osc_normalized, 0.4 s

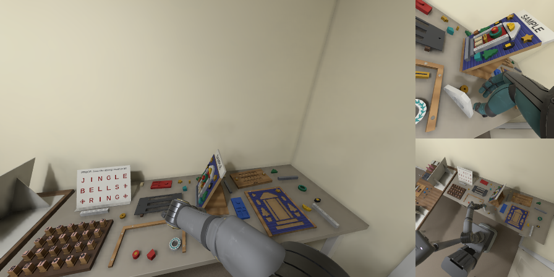R 407 116 94, -1 0 -100, 75 -66 -1, 21, tips 13 22 104, 20 57 105, 5 56 105. Base. Camera 31 144 635, 91 -15 -39, -17 -99 0

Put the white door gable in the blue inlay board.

[0.019, -0.002, -0.056, -0.002, -0.009, -0.058, 0.46, 0.000, 0.000, 0.000, 0.000, 0.000, 0.000, 0.000, 0.000, 0.000, 0.000, 0.000, 0.000]
